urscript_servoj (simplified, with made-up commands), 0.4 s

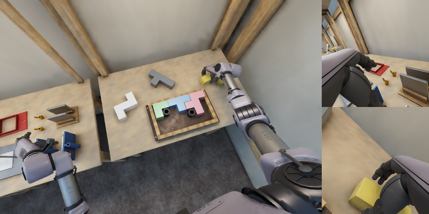R joints 26 31 47 47 -45 -32, 547 -557 56, 0 0 -100, 100 2 0, 64, tips 15 7 125, 24 87 126, 5 85 125, -11 40 66, -27 37 59. L joints 1 16 105 -19 -57 64, 536 424 233, 45 1 -89, -61 -72 -32, 96, tips 15 12 123, 26 -105 124, 5 -106 125, -16 -106 122, -40 -102 103. Torso joints 640. Base. Camera 210 -25 877, 32 -16 -93, -45 -89 0
right: servoj([0.4550, 0.5428, 0.8177, 0.8261, -0.7846, -0.5569])
right: rq_move(85)
right: set_thumb([0.015, 0.007, 0.125])
right: set_index([0.024, 0.087, 0.126])
right: set_middle([0.005, 0.085, 0.125])
right: set_ring([-0.011, 0.040, 0.066])
right: set_little([-0.027, 0.037, 0.059])
left: servoj([0.0115, 0.2851, 1.8298, -0.3316, -1.0017, 1.1153])
left: rq_move(0)
left: set_thumb([0.015, 0.012, 0.123])
left: set_index([0.026, -0.105, 0.124])
left: set_middle([0.005, -0.106, 0.125])
left: set_ring([-0.016, -0.106, 0.122])
left: set_little([-0.040, -0.102, 0.103])
set_torso([0.640])
set_base([0.000, 0.000, 0.0000])

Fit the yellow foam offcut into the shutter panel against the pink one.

right: servoj([0.4617, 0.5379, 0.7984, 0.8268, -0.7737, -0.5693])
right: rq_move(120)
right: set_thumb([0.015, 0.013, 0.125])
right: set_index([0.024, 0.079, 0.126])
right: set_middle([0.005, 0.076, 0.126])
right: set_ring([-0.012, 0.041, 0.065])
right: set_little([-0.027, 0.037, 0.060])
left: servoj([0.0114, 0.2855, 1.8300, -0.3307, -1.0018, 1.1151])
set_base([0.000, 0.000, 0.0002])
